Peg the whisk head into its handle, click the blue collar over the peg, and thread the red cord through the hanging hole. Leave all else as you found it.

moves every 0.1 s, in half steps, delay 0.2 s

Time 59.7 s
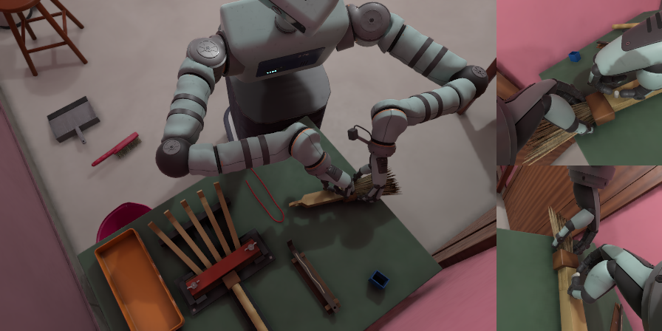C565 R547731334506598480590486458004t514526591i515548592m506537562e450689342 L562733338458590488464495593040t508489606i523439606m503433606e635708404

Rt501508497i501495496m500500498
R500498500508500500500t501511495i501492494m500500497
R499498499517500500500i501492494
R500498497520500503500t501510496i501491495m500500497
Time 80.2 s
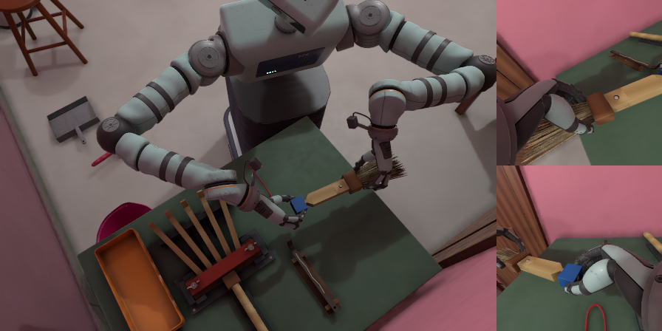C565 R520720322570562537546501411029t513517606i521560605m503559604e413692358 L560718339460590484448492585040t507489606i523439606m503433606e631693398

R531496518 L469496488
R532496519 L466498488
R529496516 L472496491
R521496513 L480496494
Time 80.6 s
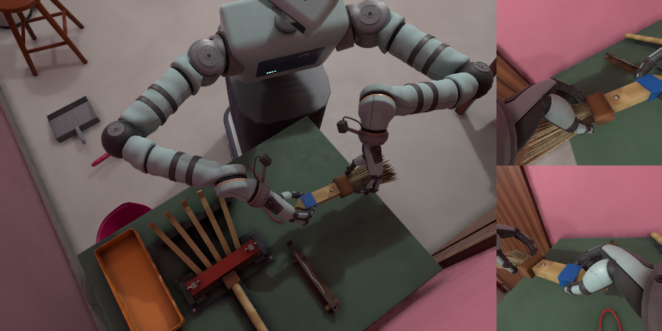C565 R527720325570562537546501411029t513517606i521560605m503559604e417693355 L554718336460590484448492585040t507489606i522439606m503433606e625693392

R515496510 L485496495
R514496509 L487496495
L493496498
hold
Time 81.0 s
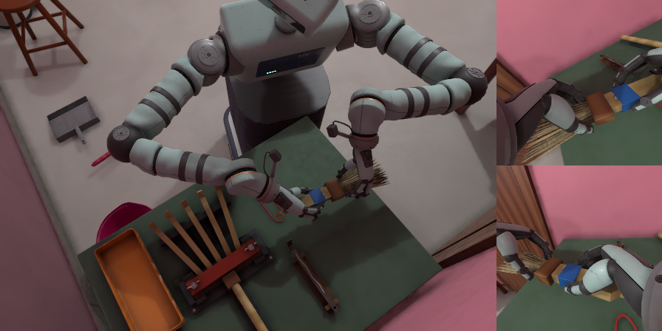C565 R531720327570562537546501411029t513517606i521560605m503559604e419693353 L549718334460590484448492585040t507489606i522439606m503433606e622693389

R501496504
hold
hold
hold
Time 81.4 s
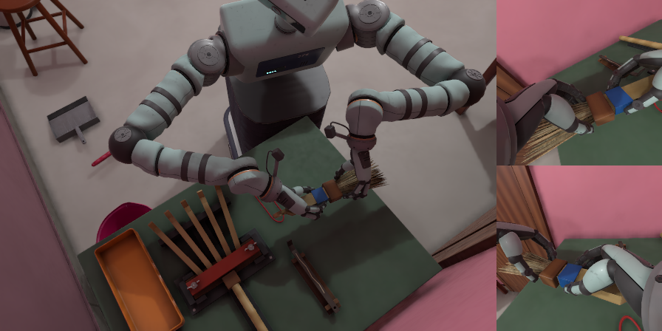C565 R532720327570562537546501411029t513517606i521560605m503559604e420693353 L549718334460590484448492585040t507489606i522439606m503433606e622693389

hold
R510498507
R520496512
R524496513
R527496516
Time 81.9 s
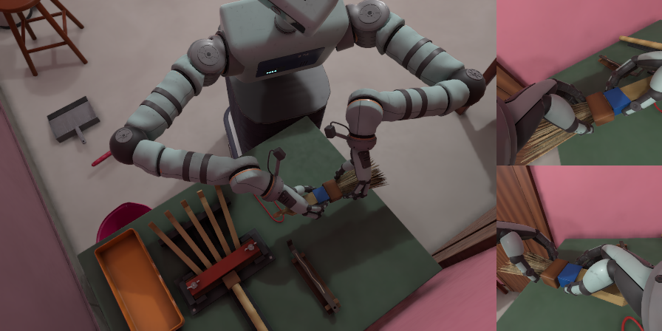C565 R533720327570562537546501411029t512517606i521559605m503559604e420693353 L549718334460590484448492585040t506488606i522439606m503433606e622693389

R524496516
R522496515
hold
R517498512501498499500
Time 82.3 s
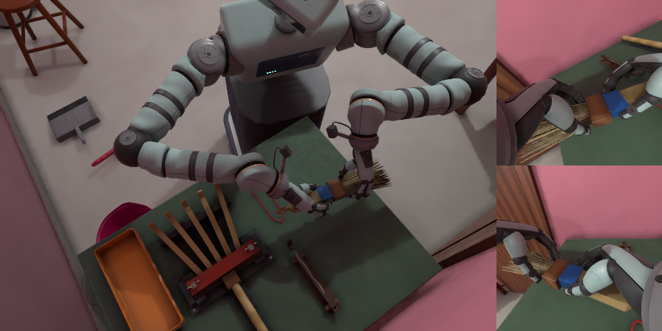C565 R536720329570562536545501411029t510516606i520558604m502557602e422694351 L550718334460590484447492584039t502488605i521439605m502432606e623692390

hold
hold
R501498507
R490498501
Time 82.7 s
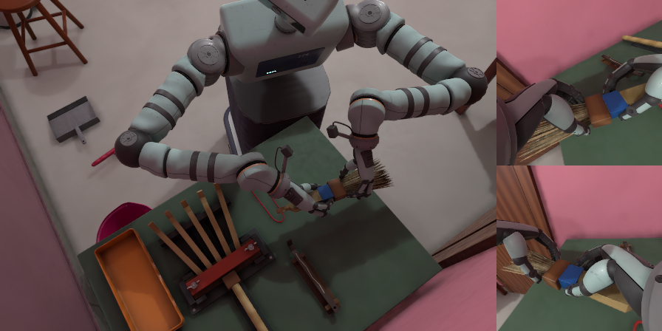C565 R537720329570562536545502411029t510515606i520557604m502557602e423694351 L551718334461590484447492584039t501487605i521439605m502432606e623692390

R483498497
R482498495
R489498497
Lt504471495
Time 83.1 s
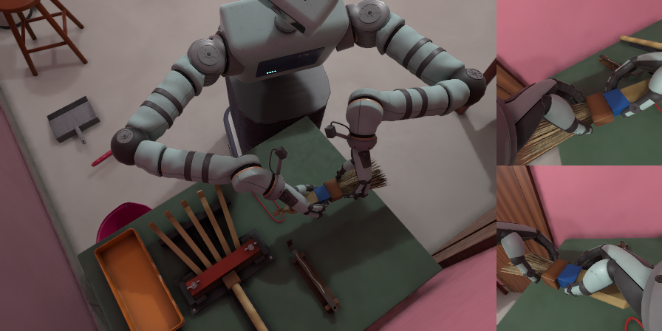C565 R533720328570561537546502411029t512516607i521558605m503558603e420693353 L549718334460590484448492585040t506488606i523439605m503432606e622692389

hold
hold
Lt502471495
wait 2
Rt496492499i501512500m500510500
Rt495478496i501513500
Rt495475496i500513500m500509499
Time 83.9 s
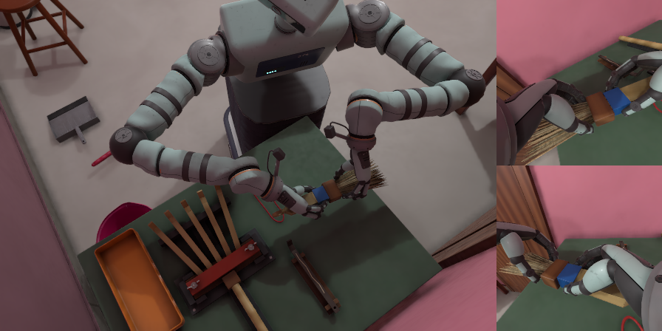C565 R533720327570561537546502411029t513516607i521559605m503558603e420693353 L549718334460590484448491585040t506489606i523439605m503433606e622693389

Rt497484497i500510500m500511500
Rt499500499i498503500m500506501
Rt501509501i497499500m500503502
Rt501511501i497497500m501499502
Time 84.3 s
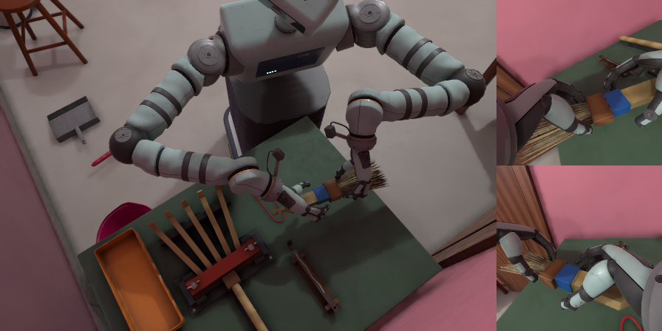C565 R532720327570561537546502411065t508495603i522574605m503571603e420693353 L549718334460590484448492585040t505488606i523439605m503432606e622693389

Rt501508500
Rt500505500i499499500
Rt500503500
hold
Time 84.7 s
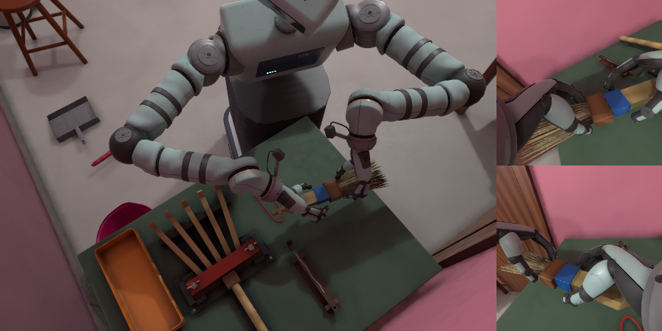C565 R532720327570561537546502411054t509505604i519572605m503572605e420693353 L549718334460590484448492585040t504488606i523439605m503432606e622693389

hold
R496482501i499499500e500488500
R490466498
R486454494
R485450493
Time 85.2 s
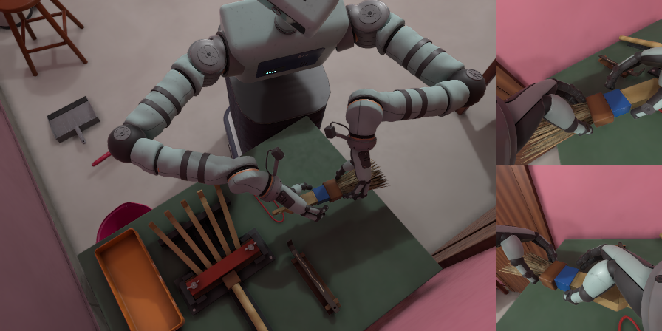C565 R531717327570561537546502411051t509508604i518571605m504571605e419691354 L549719334460590484448492585040t504488606i523439605m503432606e622693389

R487458495
R490470498
R494484500
hold
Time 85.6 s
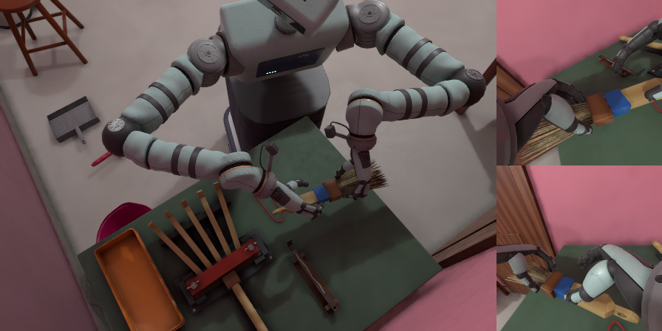C565 R528708325570562537546502411050t509508604i517571605m504571605e417687355 L549718334460590484448492585040t504488606i523439605m503432606e622693389

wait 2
R501496504t501498500i500503501m500495499
Rt501493501i498509501m500482491
Rt503486500i497512500m501471476
Rt504484499i496514498m501472464
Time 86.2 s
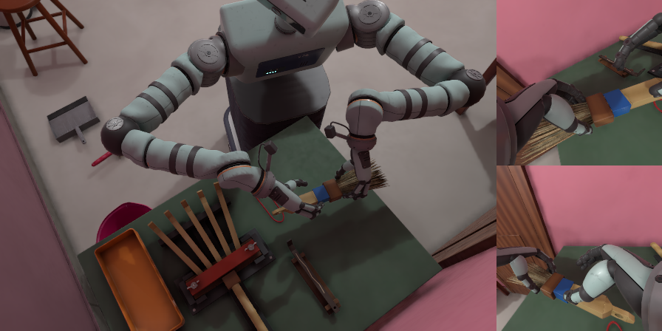C565 R528708325570561537546502411051t509507604i517573606m504568605e417687355 L549718334460590484448492585040t504488606i523439605m503432606e622693389

Ri497510498m503483471
Rm501496483
Rm500497493
Rm500499495
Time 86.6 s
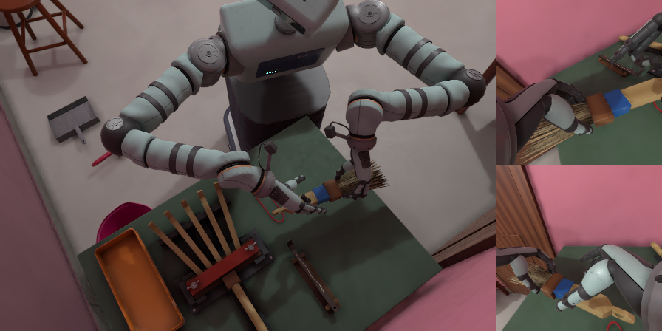C565 R528708325570561537546502411058t512492604i514587604m505538571e417687355 L549718334460590484448492585040t504488606i523439605m503432606e622693389

R500498503499498501500t500502501i500497501
R497500503493490501500t500507501i500492501 L503496503500506500500
R493502504486480503500t500510498i500489497 L506496503500512500500
R487510507479466507500t500511494i500488492 L510496504501518501500
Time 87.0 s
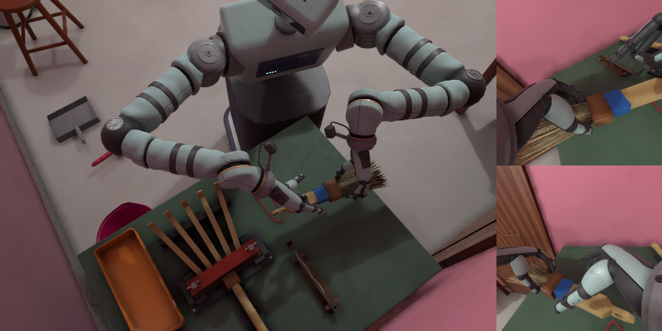C565 R528708325569562538547501412059t513491604i513587604m505536563e417687355 L549718334460590485449492585040t504488606i523439605m503432606e622693389

R483516508472456508500i500488487 L513496505499522501500
R481518509469452508500i500490490 L514498503499528501500
R480520511467448509500t497499492i501491494 L515498505500532500500e518536519
R479522509466448508500i501491498 L515498505500534500500
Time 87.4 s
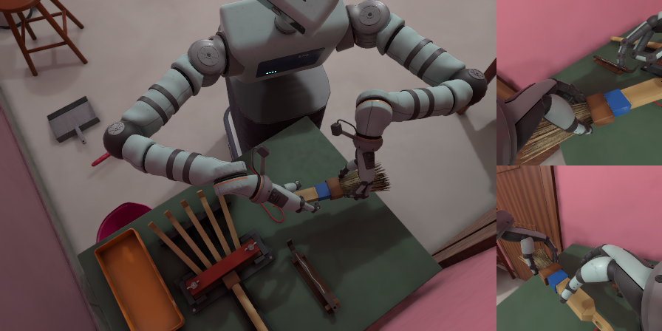C565 R524712326554572543570489429032t516508603i513570595m505536562e417694354 L551718335457590491462492592040t504488606i523439605m503432606e626697393

R480522511466448508500t498500488i501490500 L515498505499534501500
R480520514467448509500t499506492i501489500 L517498506499536501500
R480520514467448509500t500510495i500495500 L517498506500536500500
R479520512467448509500t501510497i500496500 L515498505500536500500
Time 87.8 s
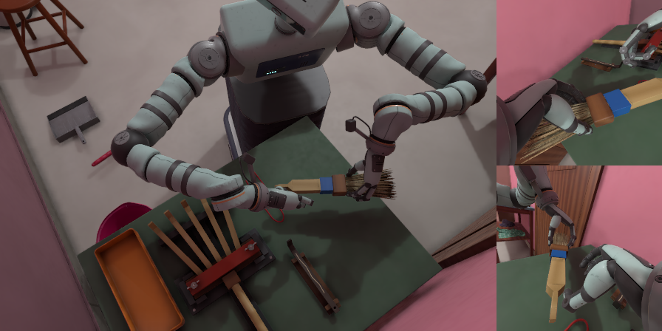C565 R519717328535584540590481461029t513507596i514560592m505536562e420698353 L554719335456590501484492598040t504488606i523440605m503432606e629702396

R479520512467448509500t501509499i500498500 L515498505499536501500
R480522514467448509500t501509500 L515498505499534501500
R477522514467450509500t501505500i500498499e517500492 L514498503500530500500
R477520514467452509500t500501499i501495498m500501499e513496493 L511498503500526500500
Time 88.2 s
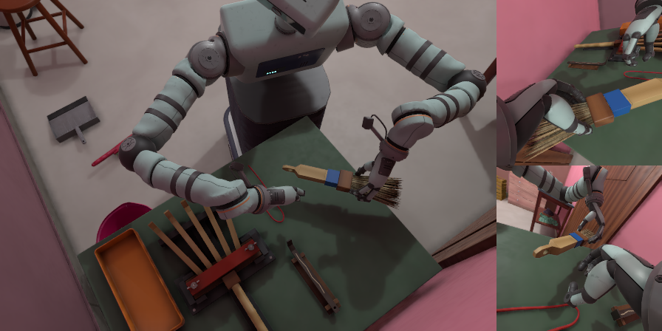C565 R514722330515595528598483504015t513518591i515554592m505536562e423701351 L558719336458590512512492599040t504488606i523440605m503432606e631706399

R480518514472456508500t500499500i500499500m500501500 L507498504500522500500
R486514511479466507500t501503500i500501501 L506498503500516500500
R490508507484478504500t501503500i500502501 L506496503500510500500
R496502504493488501500t501506498i501495498m500500499
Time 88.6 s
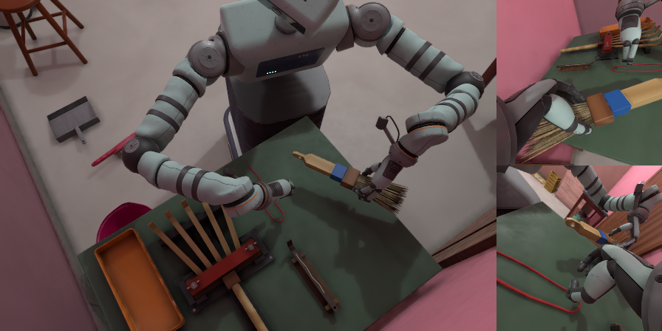C565 R509728332502600507590495542009t514522590i515550591m505537562e425701350 L560719337461590521532492594040t504488606i523440605m503432606e631708400

R498498504499496501500t500502500i500501500m500499500
R500496503
Ri499503501m500500501
hold
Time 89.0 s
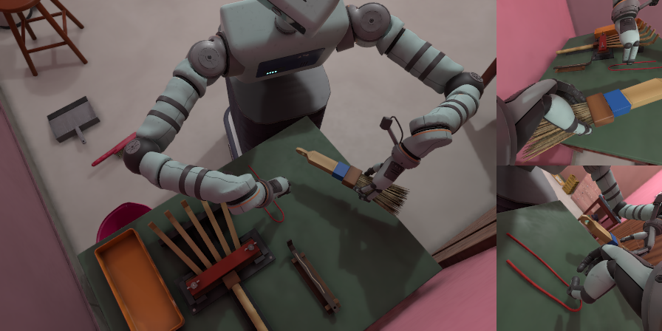C565 R507729332500600500585500552004t515527590i515551591m505536562e426701350 L561719337462590523536492593040t504488606i523440605m503432606e631709400

hold
hold
R500512500
R500524497
R500526497
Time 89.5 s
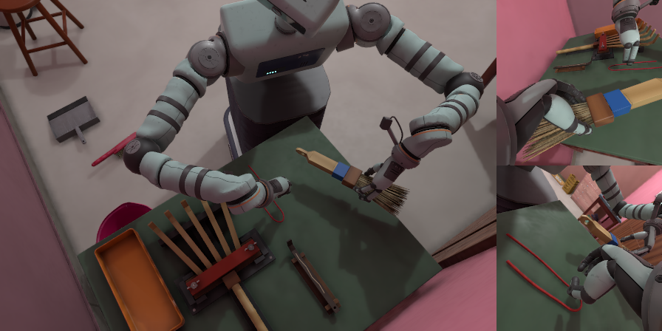C565 R507730332500600500585500552006t515526591i515553592m505537563e426702350 L561719337462590523536492593040t504488606i523440605m503432606e631709400

R500524500
R500520503
R500516503
R499510501
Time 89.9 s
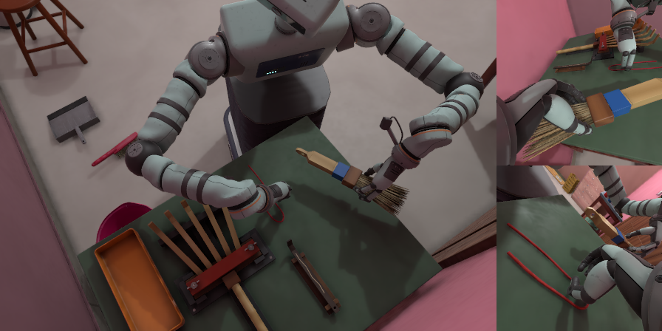C565 R508735331500600501585500552006t515526591i515553592m505537563e426705350 L561719337462590523536492593040t504488606i523440605m503432606e631709400

hold
hold
hold
R500496503
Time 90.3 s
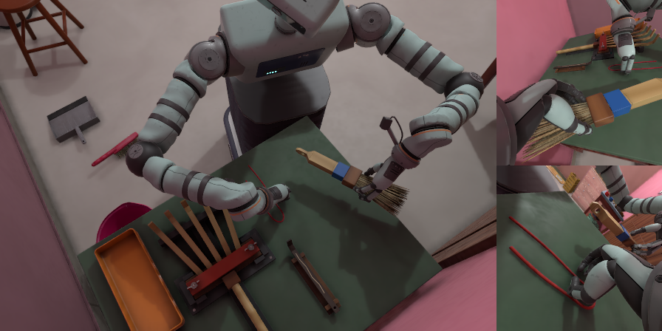C565 R507738331500600500585500552006t515526591i515553592m505537563e426706350 L561719337462590523536492593040t504488606i523440605m503432606e631709400

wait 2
R500502503t500506500i501495500
R500506503
Ri501495500
Rt500503500i500495500
Ri500495500
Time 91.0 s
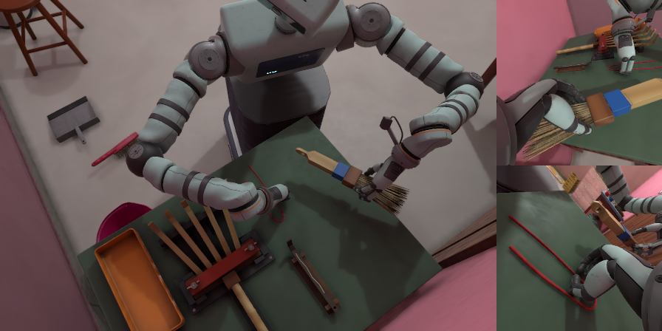C565 R508739332500600500585500552000t515531591i516548591m505537563e426707350 L561719337462590523536492593040t504488606i523440605m503432606e631709400

Rt500503500
Rt500503500i501496500
Rt500504500i501496500
Rt500505500i501495499
Rt500502498i500497498
Rt500505497i500495497m500500498
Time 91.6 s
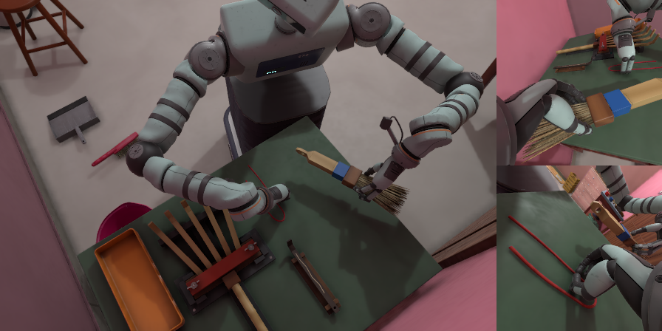C565 R508739332500600500585500552000t515533592i516544593m505537563e426706350 L561719337462590523536492593040t504488606i523440605m503432606e631709400

Rt500508495i501492495m500500497
R500492500t501508496
R499482501m500500497
R500470503500502500500m500500497
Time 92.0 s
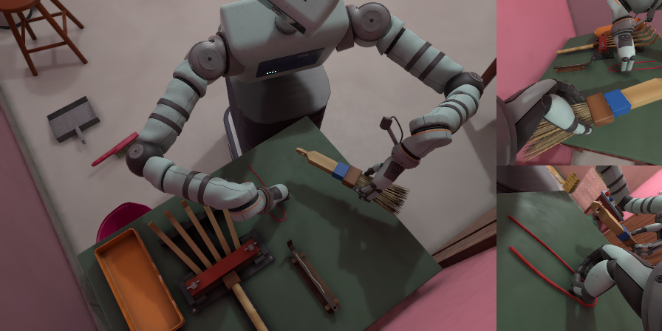C565 R508739332500600500585500552000t515533591i516544592m505537560e426707350 L561719337462590523536492593040t504488606i523440605m503432606e631709400

R500462503
R499452501504506499500m500500497
R499448499508512500500
R500452497514518500500m500500497
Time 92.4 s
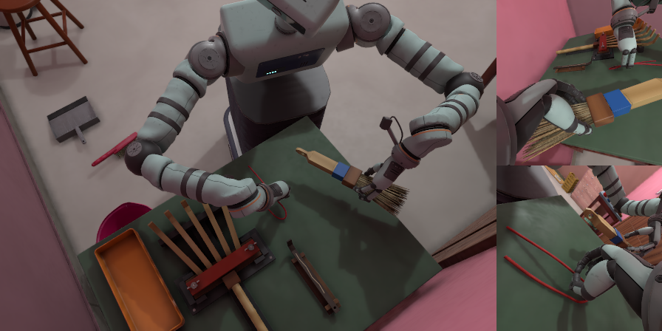C565 R507731331500600502587499550000t516533591i517544592m505537557e426702350 L561719337462590523536492593040t504488606i523440605m503432606e631709400

R500460497518526499500
R500470494524532499500m500500498
R499478493525536501500m500501498
R499482493525538501500
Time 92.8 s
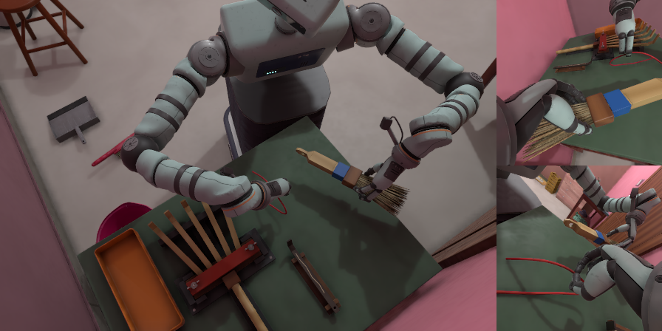C565 R508723331501599513593494535000t516533591i517544592m505537554e425698350 L561719337462590523536492593040t504488606i523440605m503432606e631709400

R497484494526538498500
R497486494526536498500
R497486494527536499500
R499486496527538499500
